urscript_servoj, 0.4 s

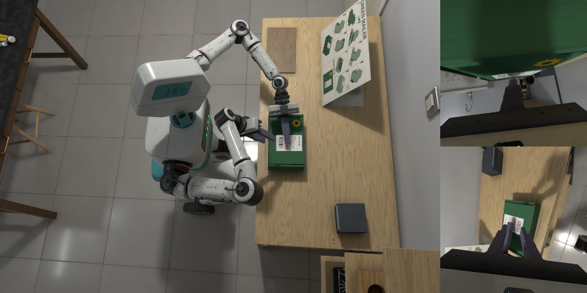R joints 113 11 -89 127 -103 98 23, 388 -5 196, 62 -1 -78, -78 -3 -62, 37. L joints 72 54 -90 105 -42 28 110, 476 21 100, 17 -91 -38, 98 18 0, 0. Torso joints 294. Base. Camera 391 -502 1606, -13 30 -94, 99 8 -11
servoj([1.9794, 0.1913, -1.5600, 2.2132, -1.7938, 1.7023, 0.4072]) # right
rq_move(181) # right
servoj([1.2599, 0.9360, -1.5622, 1.8389, -0.7344, 0.4904, 1.9241]) # left
rq_move(255) # left
set_torso([0.294])
set_base([0.000, 0.000, 0.0000])

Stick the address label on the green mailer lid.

servoj([2.0573, 0.3908, -1.4938, 2.3116, -1.6831, 1.7002, 0.3048]) # right
rq_move(135) # right
servoj([1.1976, 0.9205, -1.5490, 1.8096, -0.7228, 0.4881, 1.8606]) # left
set_torso([0.295])
set_base([0.000, 0.000, 0.0002])
